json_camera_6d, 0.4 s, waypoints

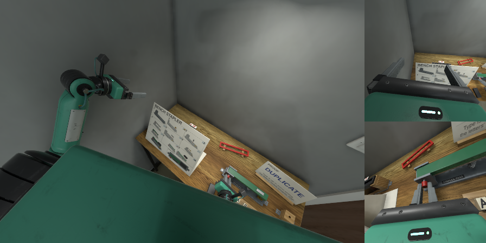R 258 326 725, 37 -27 89, 72 69 -10, 14. L -213 -150 568, 53 -16 83, 73 60 -34, 110. Base. Camera 836, 0 -60 -80
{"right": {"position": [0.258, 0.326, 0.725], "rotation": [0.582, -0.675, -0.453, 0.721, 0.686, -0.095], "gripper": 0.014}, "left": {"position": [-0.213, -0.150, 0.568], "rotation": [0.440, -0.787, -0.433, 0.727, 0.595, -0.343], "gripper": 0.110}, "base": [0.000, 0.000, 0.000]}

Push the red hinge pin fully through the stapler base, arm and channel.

{"right": {"position": [0.262, 0.321, 0.728], "rotation": [0.590, -0.671, -0.449, 0.718, 0.691, -0.089], "gripper": 0.001}, "left": {"position": [-0.212, -0.150, 0.567], "rotation": [0.433, -0.789, -0.435, 0.728, 0.591, -0.347], "gripper": 0.110}, "base": [0.000, 0.000, 0.000]}
